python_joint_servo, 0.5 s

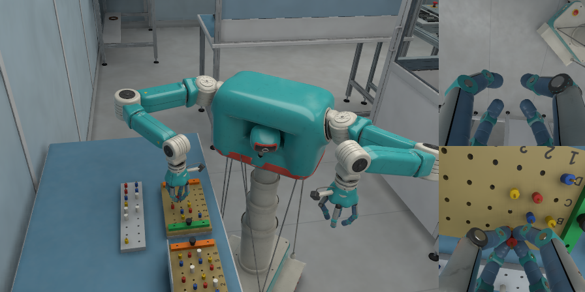R joints 81 56 -76 115 90 -84 71, 410 -181 87, 0 0 -100, 100 9 0, 8, tips 0 -11 124, 11 0 124, 0 11 124, -11 0 124. L joints 77 81 -51 108 -76 104 -42, 418 353 242, 1 0 -100, 0 -100 0, 32, tips 0 22 123, 22 0 123, 0 -23 124, -23 0 123. Torso joints 410. Base. Camera 1323 415 1045, -74 -36 -56, -46 89 4
right.servo_j([1.420, 0.969, -1.324, 1.999, 1.563, -1.458, 1.232])
right.gripper.move(0.008)
right.move_thumb(0.000, -0.011, 0.124)
right.move_index(0.011, 0.000, 0.124)
right.move_middle(0.000, 0.011, 0.124)
right.move_ring(-0.011, 0.000, 0.124)
left.servo_j([1.350, 1.409, -0.890, 1.889, -1.322, 1.815, -0.732])
left.gripper.move(0.032)
left.move_thumb(0.000, 0.022, 0.123)
left.move_index(0.022, 0.000, 0.123)
left.move_middle(0.000, -0.023, 0.124)
left.move_ring(-0.023, 0.000, 0.123)
torso.move(0.410)
base.move(0.000, 0.000, 0.000)

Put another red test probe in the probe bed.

right.servo_j([1.403, 0.897, -1.343, 2.212, 1.496, -1.459, 1.513])
right.gripper.move(0.000)
right.move_thumb(0.000, -0.006, 0.121)
right.move_index(0.005, 0.000, 0.121)
right.move_middle(0.000, 0.003, 0.121)
right.move_ring(-0.005, 0.000, 0.120)
left.servo_j([1.352, 1.409, -0.890, 1.890, -1.322, 1.815, -0.732])
left.move_thumb(0.000, 0.023, 0.123)
left.move_middle(0.000, -0.023, 0.123)
